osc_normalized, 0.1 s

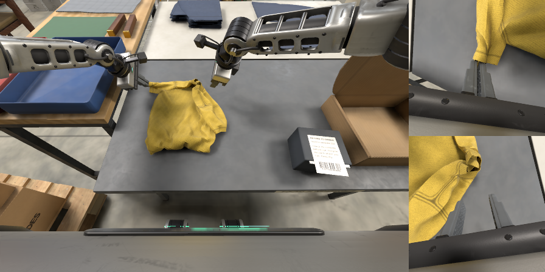R 584 -37 95, 44 20 -87, 89 -20 41, 41. L 629 235 35, 45 -26 -85, -89 0 -47, 2. Base. Head 0 58. Camera 109 0 468, 53 0 -85, 0 -100 0

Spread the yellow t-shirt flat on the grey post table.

[-0.052, -0.005, -0.005, 0.016, 0.031, -0.089, 0.26, 0.000, 0.000, 0.000, 0.000, 0.000, 0.000, 0.95, 0.000, 0.000, 0.000, 0.000, 0.000]
